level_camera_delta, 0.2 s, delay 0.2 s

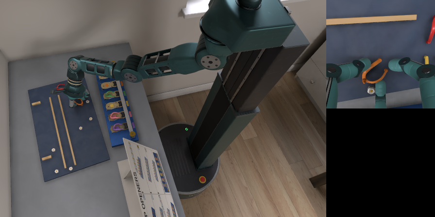R -342 1101 653, -15 98 12, 20 -9 98, 37, tips 0 -27 153, 21 12 151, -25 14 153. Base. Camera 1135, 7 87 49, 100 -9 0

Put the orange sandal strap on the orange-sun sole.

R500486500500500500484t500504498i499499500m505497498 B500500500
